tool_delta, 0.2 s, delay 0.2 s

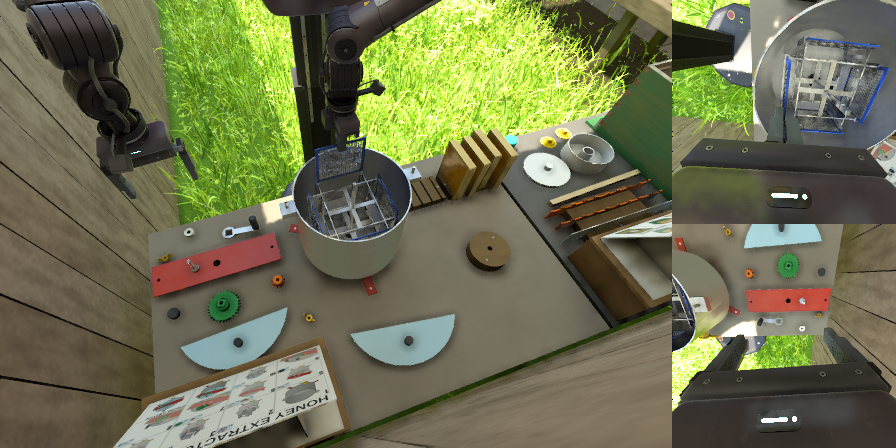R -349 515 420, 0 100 0, -93 0 -38, 110. L 4 619 620, -2 100 4, 33 4 -94, 2. Base. Camera 945, -1 85 53, 100 1 0

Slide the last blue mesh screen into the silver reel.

R500500500 L500500509499500501498 B500500500
